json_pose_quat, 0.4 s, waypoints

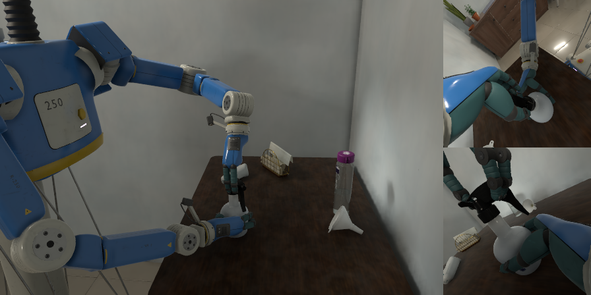R 500 184 50, -9 95 -29, 100 10 0, 75, tips 14 2 126, 22 93 127, 5 89 126. L 500 171 168, -3 18 -98, -14 97 18, 45, tips 15 -16 124, 21 -76 125, 4 -76 125. Camera 744 -700 612, -28 89 -35, 96 28 -4
{"right": {"position": [0.500, 0.184, 0.050], "rotation": [0.440, -0.539, -0.596, -0.401], "gripper": 0.075, "thumb": [0.014, 0.002, 0.126], "index": [0.022, 0.093, 0.127], "middle": [0.005, 0.089, 0.126]}, "left": {"position": [0.500, 0.171, 0.168], "rotation": [0.006, 0.074, -0.993, -0.092], "gripper": 0.045, "thumb": [0.015, -0.016, 0.124], "index": [0.021, -0.076, 0.125], "middle": [0.004, -0.076, 0.125]}}

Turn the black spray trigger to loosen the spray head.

{"right": {"position": [0.501, 0.183, 0.047], "rotation": [0.439, -0.541, -0.594, -0.401], "gripper": 0.060, "thumb": [0.015, 0.047, 0.122], "index": [0.021, 0.070, 0.128], "middle": [0.004, 0.071, 0.124]}, "left": {"position": [0.510, 0.175, 0.169], "rotation": [0.044, 0.516, -0.852, -0.076], "gripper": 0.042, "thumb": [0.018, -0.018, 0.124], "index": [0.021, -0.076, 0.126], "middle": [0.003, -0.075, 0.126]}}
